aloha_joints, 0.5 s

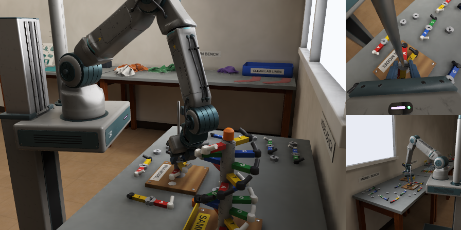R joints 22 50 -10 109 29 63 6, 404 -112 849, -33 56 -76, 86 51 0, 28. Torso joints 563. Base. Camera 489 -999 1253, -11 95 -28, 99 11 -1
[0.380, 0.874, -0.172, 1.897, 0.512, 1.092, 0.100, 0.26, 0.563, 0.000, 0.000, 0.000]

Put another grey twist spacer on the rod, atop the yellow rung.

[0.380, 0.874, -0.172, 1.896, 0.512, 1.092, 0.100, 0.39, 0.563, 0.000, 0.000, 0.000]
